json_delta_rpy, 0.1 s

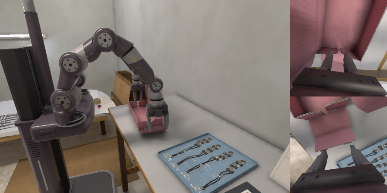R 464 -264 82, 6 -1 -100, 99 -11 6, 74. L 461 180 68, 0 1 -100, -100 -2 0, 34. Base. Camera 229 -939 503, 23 91 -34, 97 -26 -3

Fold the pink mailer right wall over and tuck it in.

{"right": {"position": {"x": -0.1, "y": 10.5, "z": 9.2}, "rotation": {"roll": 0.1, "pitch": -0.8, "yaw": -0.1}, "grip": 0.80}, "left": {"grip": 0.37}}
